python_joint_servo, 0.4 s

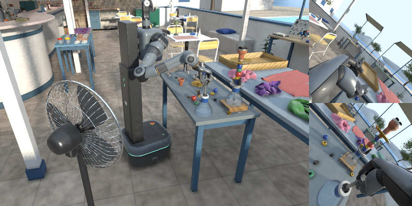R joints -48 20 59 141 60 -73 -14, 210 -575 932, 3 -17 -98, 97 -24 8, 3, tips 17 38 122, 25 58 124, 6 55 124, -14 43 56. L joints -10 30 43 132 87 -65 56, 477 374 1112, 42 -89 -17, -90 -43 0, 36, tips 17 -20 124, 26 -73 125, 6 -73 124, -13 -40 67. Torso joints 619. Base. Camera -741 -1641 1492, 41 79 -45, 88 -47 -1
right.servo_j([-0.844, 0.351, 1.024, 2.466, 1.045, -1.274, -0.248])
right.gripper.move(0.003)
right.move_thumb(0.017, 0.038, 0.122)
right.move_index(0.025, 0.058, 0.124)
right.move_middle(0.006, 0.055, 0.124)
right.move_ring(-0.014, 0.043, 0.056)
left.servo_j([-0.172, 0.523, 0.750, 2.304, 1.527, -1.131, 0.974])
left.gripper.move(0.036)
left.move_thumb(0.017, -0.020, 0.124)
left.move_index(0.026, -0.073, 0.125)
left.move_middle(0.006, -0.073, 0.124)
left.move_ring(-0.013, -0.040, 0.067)
torso.move(0.619)
base.move(0.000, 0.000, 0.000)

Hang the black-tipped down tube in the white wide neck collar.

right.servo_j([-0.838, 0.281, 0.911, 2.421, 0.952, -1.188, -0.315])
right.gripper.move(0.000)
right.move_thumb(0.019, 0.056, 0.115)
right.move_index(0.024, 0.046, 0.119)
right.move_middle(0.006, 0.046, 0.119)
right.move_ring(-0.013, 0.043, 0.056)
left.move_index(0.026, -0.072, 0.125)
